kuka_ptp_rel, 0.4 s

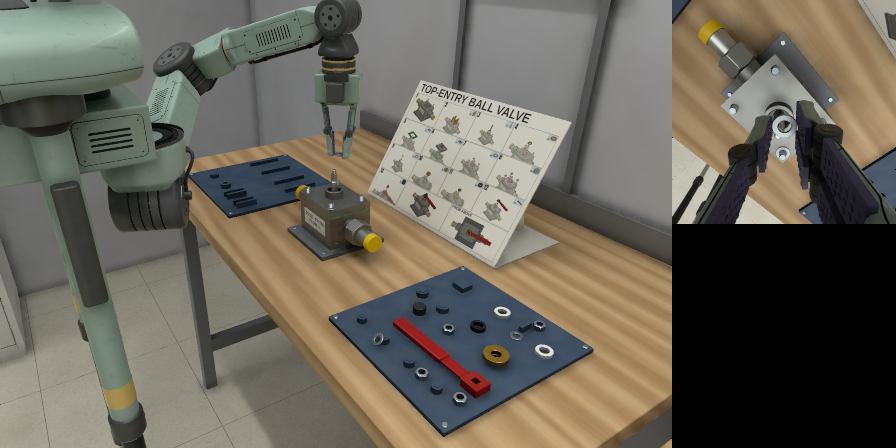R joints -66 109 62 113 60 107 -104, 607 30 185, 0 0 -100, 74 -67 1, 19. Torso joints 586. Base. Camera 73 -834 534, 46 76 -46, 85 -52 0

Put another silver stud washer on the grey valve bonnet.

PTP_REL {A1 -3.81, A2 -1.24, A3 6.34, A4 1.63, A5 3.91, A6 -5.32, A7 5.30}
GRIP(17.6)
